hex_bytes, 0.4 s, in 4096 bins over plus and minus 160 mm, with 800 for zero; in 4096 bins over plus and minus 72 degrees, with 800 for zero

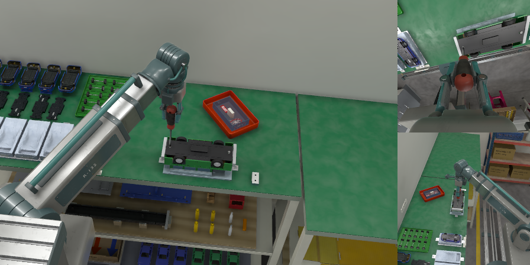R -25 1108 1062, 0 100 1, 96 0 -30, 28. Base. Camera 1337, 4 74 67, 100 -5 0

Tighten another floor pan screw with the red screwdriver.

81583A6F27F68026F5C24800800800
